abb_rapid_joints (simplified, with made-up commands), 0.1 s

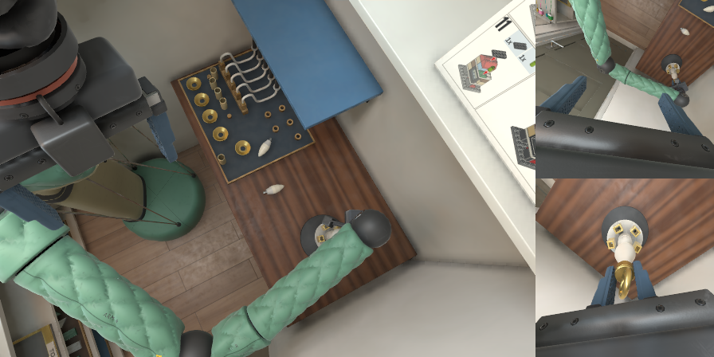R joints 57 46 -54 89 67 -100 42, 858 -378 324, 0 0 -100, 16 99 0, 27. L joints 124 2 -72 91 126 -89 43, 464 -316 933, -6 -28 -96, 83 51 -20, 110. Torso joints 921. Base. Camera 601 -400 1215, 5 24 -97, 99 -11 2
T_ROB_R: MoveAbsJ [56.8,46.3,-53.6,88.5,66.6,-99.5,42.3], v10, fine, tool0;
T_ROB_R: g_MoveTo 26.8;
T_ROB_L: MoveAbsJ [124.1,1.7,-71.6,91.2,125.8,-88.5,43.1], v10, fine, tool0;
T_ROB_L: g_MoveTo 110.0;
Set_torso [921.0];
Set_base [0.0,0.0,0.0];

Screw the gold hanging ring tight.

T_ROB_R: MoveAbsJ [55.0,45.3,-50.6,88.4,65.0,-101.1,69.6], v150, fine, tool0;
T_ROB_R: g_MoveTo 16.8;
